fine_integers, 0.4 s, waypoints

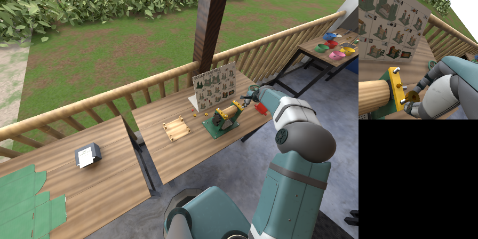R 615 472 996, 0 -1 -100, 77 64 -1, 11, tips 16 28 124, 15 62 126, 7 45 63. Base. Head 60 57. Camera -24 235 1628, 27 47 -84, 86 -50 0
61471,47224,99607,13262,28418,-176,1060,1585,2785,12405,1520,6233,12572,697,4456,6299,0,0,0,10450,9993

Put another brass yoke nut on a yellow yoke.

61496,47442,99039,13265,28408,-115,0,1632,4614,11809,1920,4333,11772,693,4458,6289,-7,0,1,10436,9994
